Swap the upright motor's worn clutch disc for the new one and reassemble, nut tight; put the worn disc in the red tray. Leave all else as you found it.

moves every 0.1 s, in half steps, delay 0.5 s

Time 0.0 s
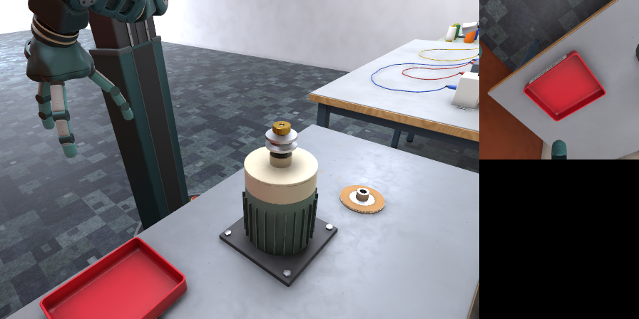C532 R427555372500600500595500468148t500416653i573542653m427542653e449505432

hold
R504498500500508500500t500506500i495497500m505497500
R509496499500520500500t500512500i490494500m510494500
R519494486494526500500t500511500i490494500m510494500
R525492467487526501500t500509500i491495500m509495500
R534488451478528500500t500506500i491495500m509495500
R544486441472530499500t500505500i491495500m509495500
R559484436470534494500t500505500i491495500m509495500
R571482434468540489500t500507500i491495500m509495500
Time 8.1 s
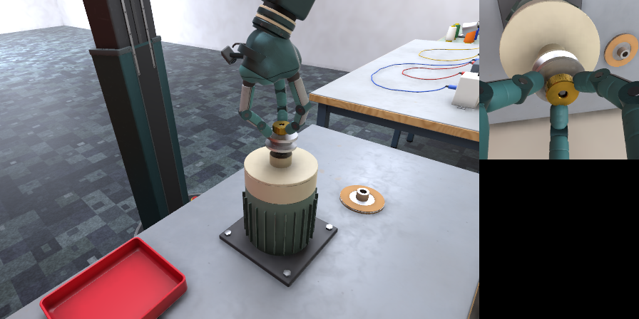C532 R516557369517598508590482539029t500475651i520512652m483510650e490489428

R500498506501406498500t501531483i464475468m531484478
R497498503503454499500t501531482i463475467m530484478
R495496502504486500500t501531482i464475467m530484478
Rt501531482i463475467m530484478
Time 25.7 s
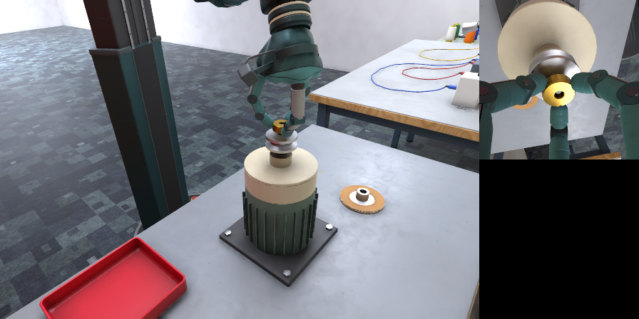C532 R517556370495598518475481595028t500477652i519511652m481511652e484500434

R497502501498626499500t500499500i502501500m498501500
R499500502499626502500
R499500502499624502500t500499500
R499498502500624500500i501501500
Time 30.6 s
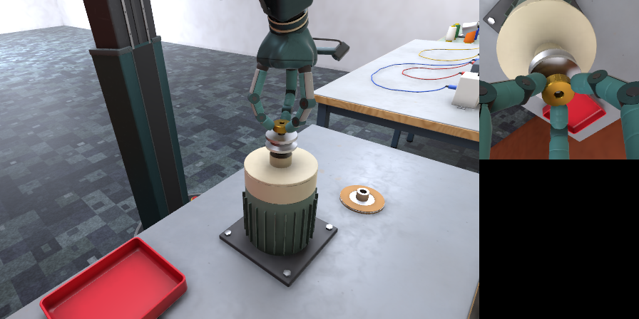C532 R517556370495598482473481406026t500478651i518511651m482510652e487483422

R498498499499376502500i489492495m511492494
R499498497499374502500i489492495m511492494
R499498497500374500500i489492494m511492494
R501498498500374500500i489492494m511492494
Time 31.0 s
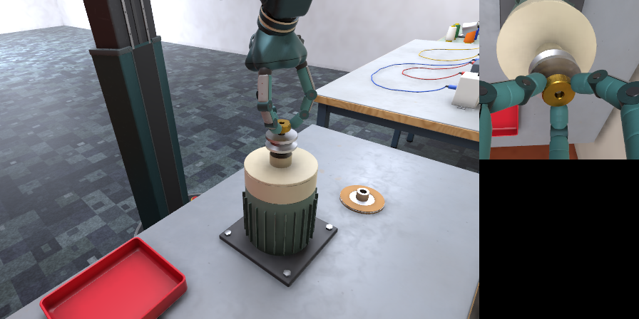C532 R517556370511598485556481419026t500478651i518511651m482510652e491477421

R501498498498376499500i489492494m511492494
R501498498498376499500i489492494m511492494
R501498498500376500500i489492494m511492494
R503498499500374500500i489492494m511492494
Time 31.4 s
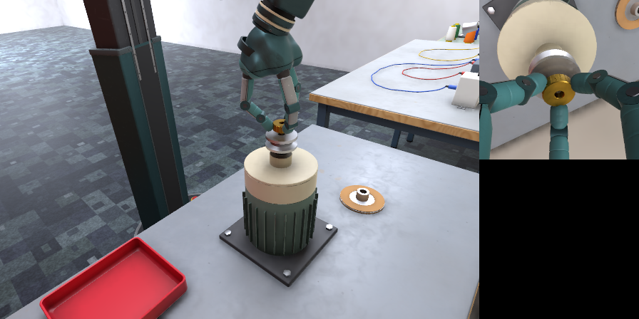C532 R517556370519598499598481493026t500478651i518511651m482510652e491486426

R503498499500374500500i489492494m511492494
R503498499499384497500i489491494m511492494
R501498498499426497500i489491494m511492494
R500498500498470499500i489491494m511491494
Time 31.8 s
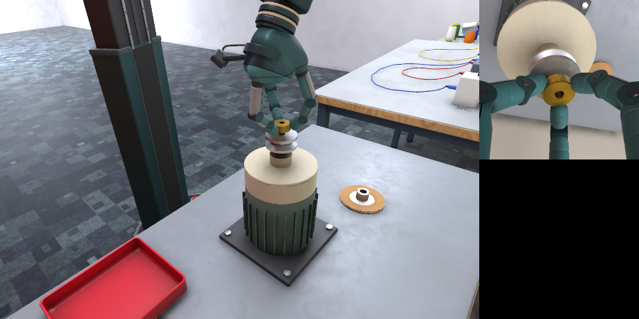C532 R517556370513598514566481572026t500478651i518511651m482510652e488495431

Ri490491494m511491494
Ri490491494m511491494
Rt500506498i494494497m507494497
R498498499502502501500t500502499i498498499m502498499
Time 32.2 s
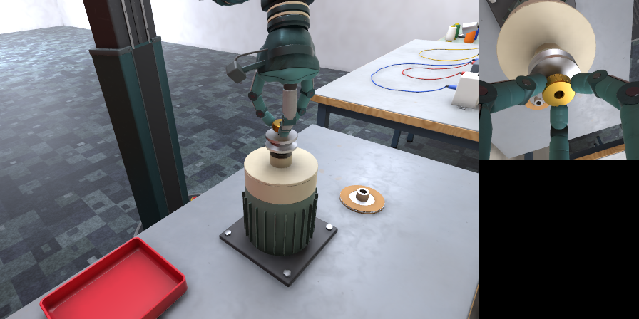C532 R517556370497598519487481597026t500478651i518511651m482510652e485499434

Rt500499500i501500500m499500500
R500500500500504500500t500499500
R500500500500514500500t500498500i502501500m499501500
R497500501500554500500t500498500i502501500m499501500
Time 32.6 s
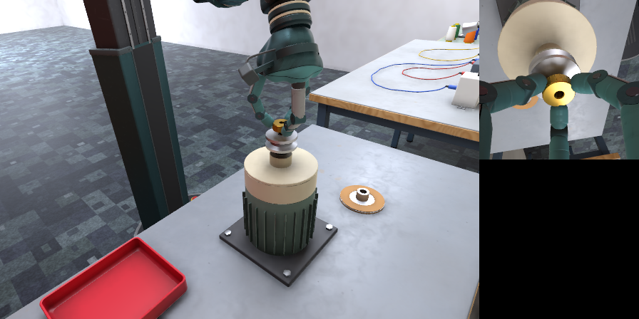C532 R517556370495598518474482595026t500478651i518511651m482511652e484500434

R497500501502596501500t500498500
R497500501500618500500
R497500501500624500500
R499500502500624500500t500499500i501501500m498501500
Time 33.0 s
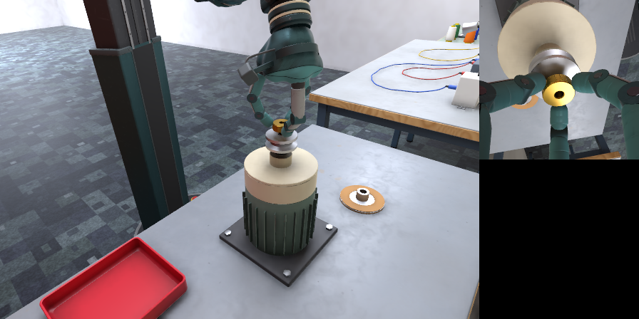C532 R517555370495598518475481595029t500477652i520511652m480511652e484500434

R499500502499624502500
R499500502499622502500i502501500m498501500
R499500502500624500500t500499500
R499498502500622500500m499501500
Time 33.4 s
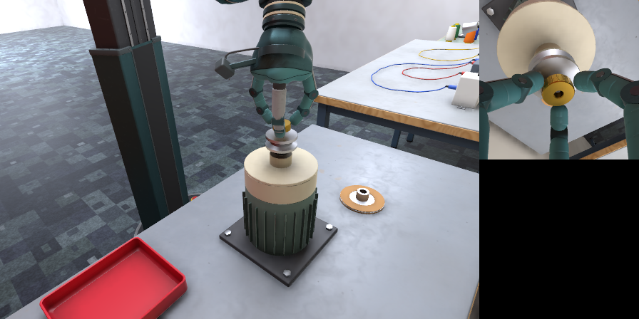C532 R517555370506598518531481593033t500474652i522512652m479512652e486498433

R499498502500622500500t500499501
R501500503500624500500
R501500503500624500500
R501498503502622501500
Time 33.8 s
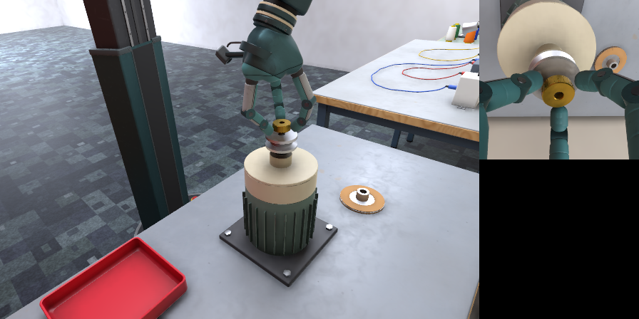C532 R517556370518598507592481535036t500473652i523513652m477513652e489491429

R499498502502614501500
R500498500500576500500
R497500501500530500500
R498500499
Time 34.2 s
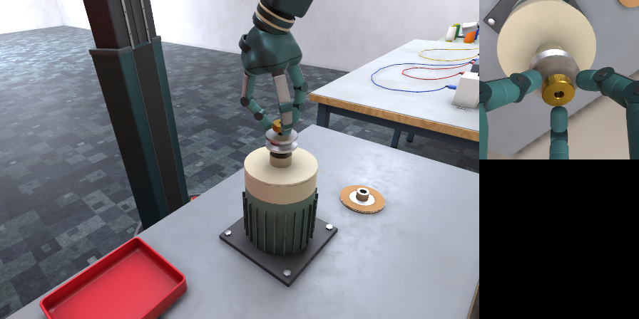C532 R517556370517598490585481451038t500472653i524514652m476514652e491482424

hold
hold
Rt500504500i499499501m502499500
R500500500500498500500t500509500i494496501m507496500
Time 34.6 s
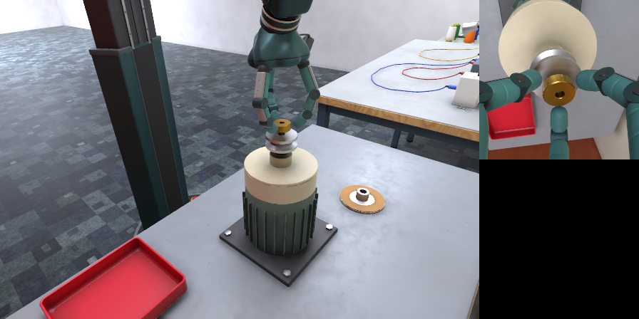C532 R517555370505598482529481406038t500472653i524514652m476514652e490478421

R500500500500496500500t500511499i490494500m510494500
R500500500500486500500t500503499i496498499m504498499
R501500498500446500500t500505497i493496496m506496496
R499500497500404500500t500510494i488493492m511493492
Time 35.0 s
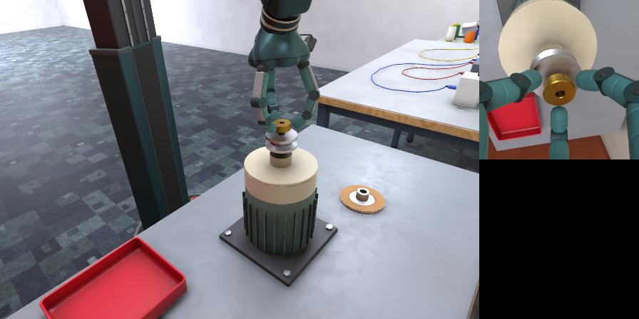C532 R517555370505598482527481406038t500472653i524514652m476514652e490478421

R499498497500382500500t500510495i489493493m511494494
R499498497500378500500t500511495i488493493m511493494
R501498498500376500500
R501498498498376499500
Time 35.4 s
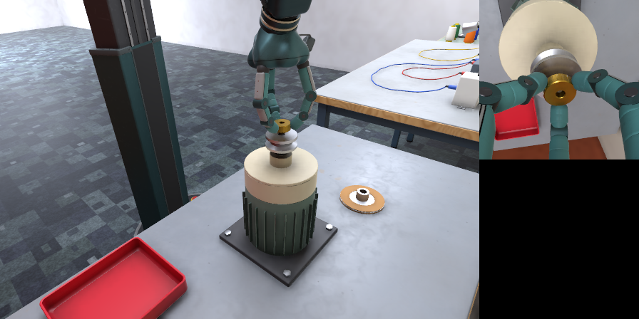C532 R517555370506598482531481407028t500478653i520511654m481511653e490477420

R501498498498376499500
R501498498500376500500
R503498499500376500500
R503498499500378500500
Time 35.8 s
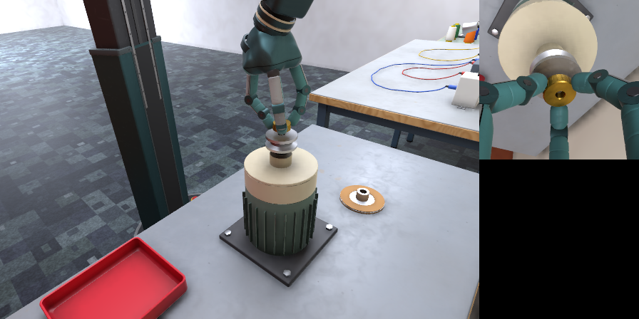C532 R517556370515598490581481445026t500479652i519511652m482510651e491481423

R502498501500378500500
R502496501500376500500
R502494501500376500500
R502492501500384500500
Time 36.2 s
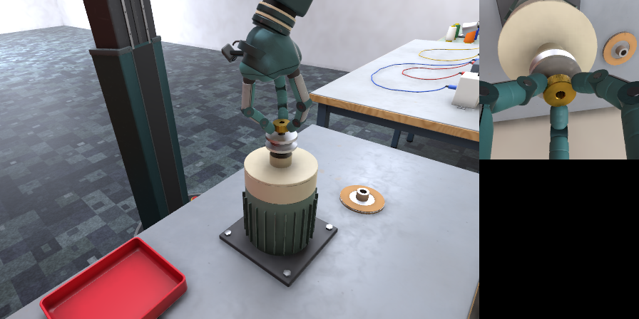C532 R517556370518598505594481528026t500479652i519511652m482510651e489491429

R500492500499426497500
R498494499499470497500
Ri488492494m511493494
hold
